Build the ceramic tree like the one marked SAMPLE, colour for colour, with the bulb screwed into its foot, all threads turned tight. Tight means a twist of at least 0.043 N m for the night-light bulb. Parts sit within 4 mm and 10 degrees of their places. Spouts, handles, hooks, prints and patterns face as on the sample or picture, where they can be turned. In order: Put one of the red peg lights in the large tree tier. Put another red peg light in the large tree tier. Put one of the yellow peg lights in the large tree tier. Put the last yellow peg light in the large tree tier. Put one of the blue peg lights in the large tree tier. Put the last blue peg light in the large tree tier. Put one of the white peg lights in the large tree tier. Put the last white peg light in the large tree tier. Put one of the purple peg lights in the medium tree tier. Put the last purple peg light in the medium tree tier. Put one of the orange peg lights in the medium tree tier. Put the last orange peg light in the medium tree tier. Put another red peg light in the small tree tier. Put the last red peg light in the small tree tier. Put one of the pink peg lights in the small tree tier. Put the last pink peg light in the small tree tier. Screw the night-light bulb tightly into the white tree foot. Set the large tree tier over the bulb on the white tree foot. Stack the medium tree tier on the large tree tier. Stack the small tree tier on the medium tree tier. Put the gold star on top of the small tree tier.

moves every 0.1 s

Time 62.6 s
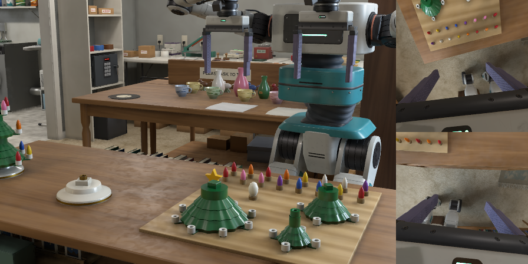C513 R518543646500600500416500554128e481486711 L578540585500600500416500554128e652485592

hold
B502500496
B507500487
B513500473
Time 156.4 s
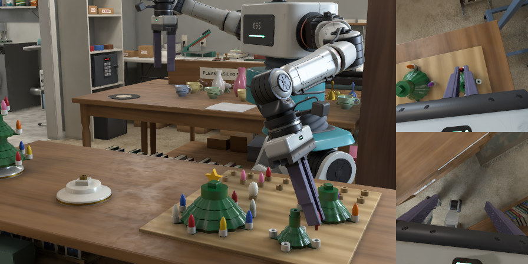C513 R467543683500600500462500593128e474487758 L552594475532593481449500414012e579518544

hold
hold
L500507499
L500514499
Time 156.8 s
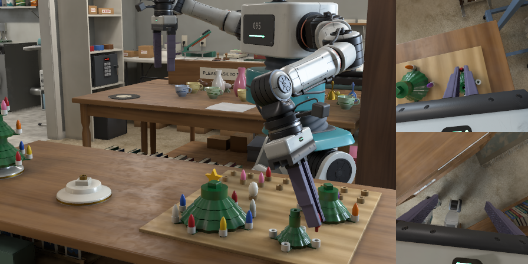C513 R467543683500600500462500593128e474487758 L552595475532593481449500414012e578519544

L500517499
L500514500
L499509500
L500505500500500500516
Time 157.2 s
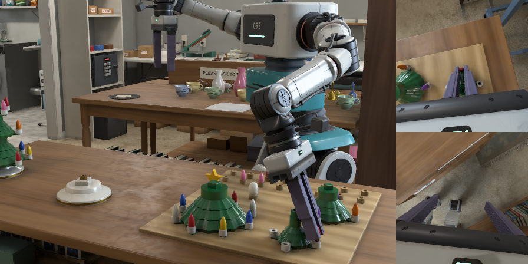C513 R467543683500600500462500593128e474487758 L552601475532593481448500414012e576522545

L500502500
hold
hold
L500498500
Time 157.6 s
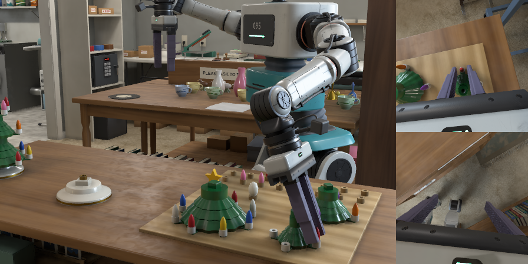C513 R467543683500600500462500593128e474487758 L552602475532593481448500414028e576522545

L500489500
L500479501
L502468510501500501500
L503461520501500502500
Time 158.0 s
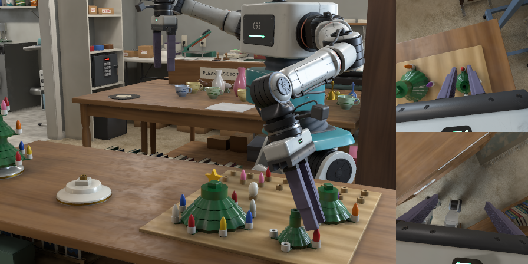C513 R467543683500600500462500593128e474487758 L552593476532593481448500414028e581518544

L505467534502500503500
L505478546503500504500
L504488552503500505500
L503494554504500505500
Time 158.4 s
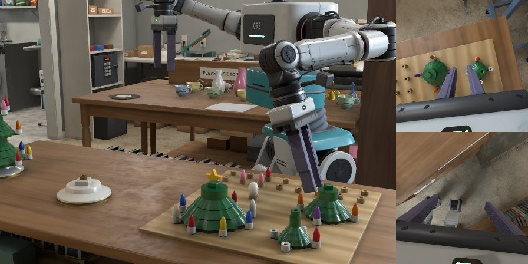C513 R467543683500600500462500593128e474487758 L554582494526595482448498415028e601513544

L502498555505500505500
L501501555505499504500
L499504555504499504500
L496505555504500505500
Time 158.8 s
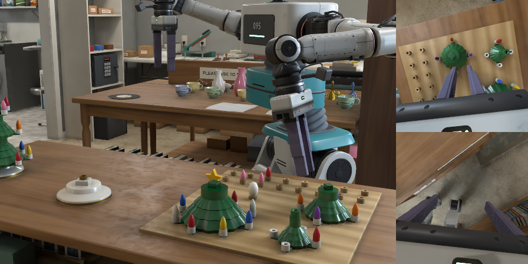C513 R467543683500600500462500593128e474487758 L554582517519597487448499415028e613511547

L495507555505500505500
L494508555505499505500
L492509554505500505500
L491510554504500505500
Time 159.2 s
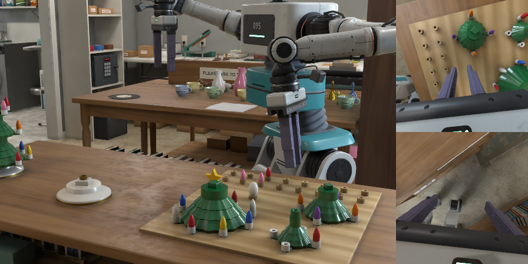C513 R467543683500600500462500593128e474487758 L552585541512599492448499415028e619510549

L489511554504500505500
L488512552504500505500
L486513551504500505500
L486514549504500505500
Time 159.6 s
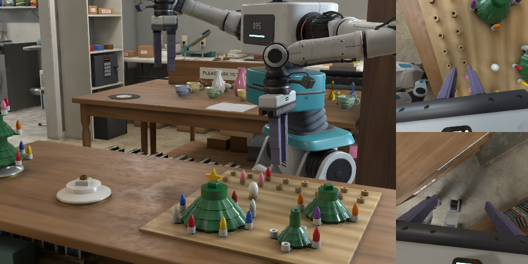C513 R467543683500600500462500593128e474487758 L547590564504600496448499415028e616511548

L488513538503500504500
L492511526503500502500
L496506513502500501500
hold
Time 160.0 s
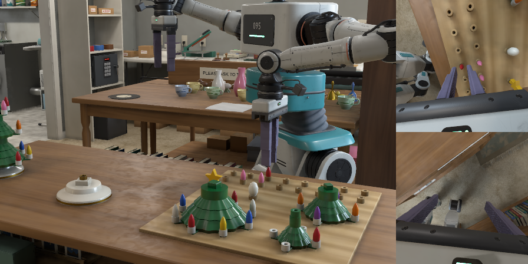C513 R467543683500600500462500593128e474487758 L543595576501600500448500415028e610514546

L500500500
hold
L500501500
L500507499
L500514499
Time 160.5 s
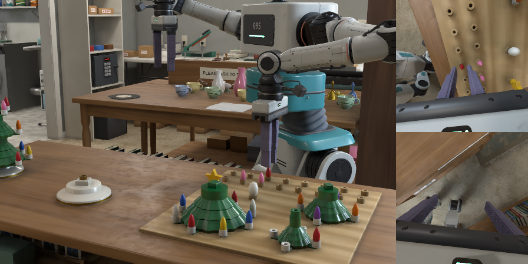C513 R467543683500600500462500593128e474487758 L543596576500600500448500415028e610514546

L500517500
L500516500
L500511500
L500505500
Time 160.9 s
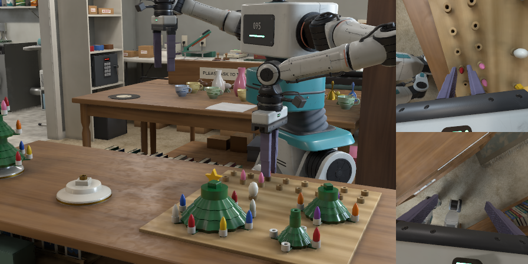C513 R467543683500600500462500593128e474487758 L543603576500600500448500415028e609515546

hold
hold
L500500500500500500481
hold
hold
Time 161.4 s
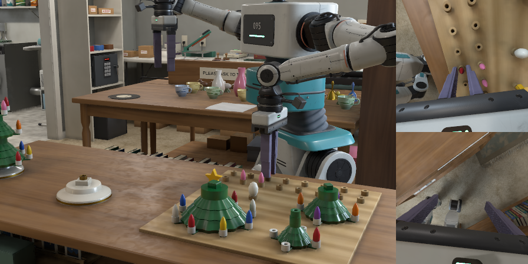C513 R467543683500600500462500593128e474487758 L543603576500600500448500415014e608515546

hold
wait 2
L500498500500500500496
L500490500
L500481498
